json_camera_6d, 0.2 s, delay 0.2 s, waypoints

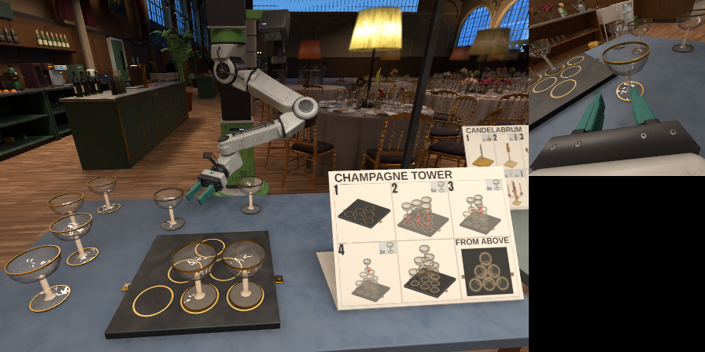R -238 75 906, -48 63 -61, -86 -18 48, 46. Base. Camera 487, -1 -92 -38
{"arm": {"position": [-0.238, 0.075, 0.906], "rotation": [-0.191, -0.756, -0.626, -0.856, -0.183, 0.484], "gripper": 0.046}, "base": [0.000, 0.000, 0.000]}

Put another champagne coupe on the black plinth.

{"arm": {"position": [-0.263, 0.079, 0.908], "rotation": [-0.214, -0.763, -0.610, -0.803, -0.218, 0.554], "gripper": 0.046}, "base": [0.000, 0.001, 0.000]}
